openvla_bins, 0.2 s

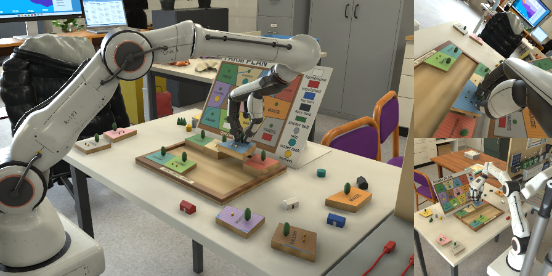R 104 -6 1137, -5 91 41, -70 -33 64, 3, tips 21 54 176, 34 78 178, 9 77 177, -15 61 80, -31 60 72. Base. Camera 1284, -1 -93 -35

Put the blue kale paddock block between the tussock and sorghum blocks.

129 133 129 124 130 131 0 128 128 128 128 128 128 128 128 128 128 128 128 128 128 128 128 128 128
